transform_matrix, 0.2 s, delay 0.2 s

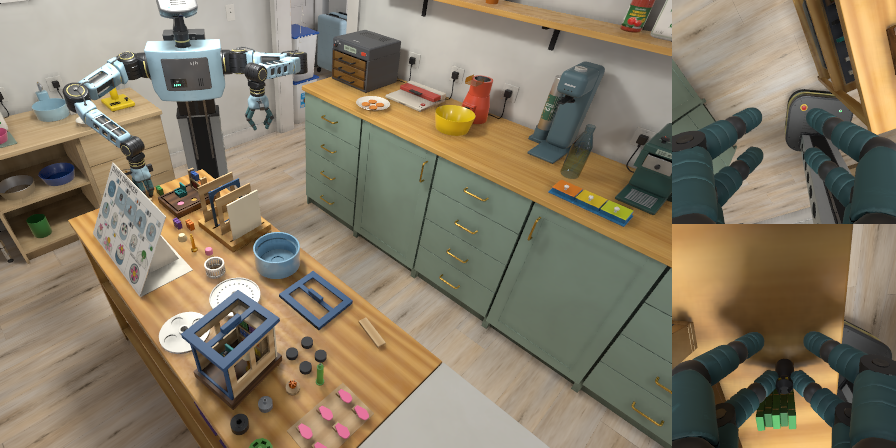R 464 -227 28, -1 -1 -100, -89 -45 1, 30, tips 19 -23 131, 19 23 131, -19 12 131, -19 -12 132. L 416 283 279, 0 0 -100, 9 -100 0, 33, tips 19 25 131, 19 -25 131, -19 -26 131, -19 26 131. Base. Camera 2093 180 1100, -75 20 -63, 23 97 4
right matrix: 0.448 -0.894 -0.008 0.464 -0.894 -0.448 -0.012 -0.227 0.007 0.012 -1.000 0.028; gripper: 0.030; thumb: 0.019 -0.023 0.131; index: 0.019 0.023 0.131; middle: -0.019 0.012 0.131; ring: -0.019 -0.012 0.132
left matrix: 0.996 0.091 0.000 0.416 0.091 -0.996 -0.004 0.283 0.000 0.004 -1.000 0.279; gripper: 0.033; thumb: 0.019 0.025 0.131; index: 0.019 -0.025 0.131; middle: -0.019 -0.026 0.131; ring: -0.019 0.026 0.131
base: 0.000 0.000 0.000

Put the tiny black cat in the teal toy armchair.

right matrix: 0.459 -0.888 -0.016 0.485 -0.888 -0.460 0.014 -0.214 -0.019 0.008 -1.000 0.086; middle: -0.019 0.002 0.127; ring: -0.019 -0.001 0.128
left matrix: 0.996 0.091 0.000 0.416 0.091 -0.996 -0.005 0.283 0.000 0.005 -1.000 0.279; gripper: 0.034; middle: -0.019 -0.025 0.131; ring: -0.019 0.025 0.131
